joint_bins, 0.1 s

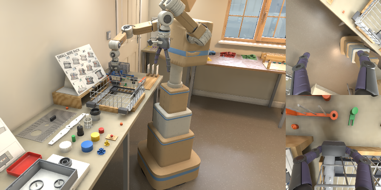R joints 80 18 -108 64 -66 0 -2, 450 -230 66, 0 0 -100, -77 64 0, 54, tips 0 -35 145, 0 36 146. L joints 130 -13 103 94 84 38 -79, 370 422 397, 0 0 -100, 0 -100 0, 126, tips 0 75 146, 0 -74 147. Torso joints 646. Base. Camera 880 1358 725, -36 -83 -43, -92 38 3

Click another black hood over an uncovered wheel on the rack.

127 128 128 127 128 128 128 79 128 128 128 128 128 128 128 128 128 128 128 128 128 255 128 128 128 128 128 128 128 128 128 128
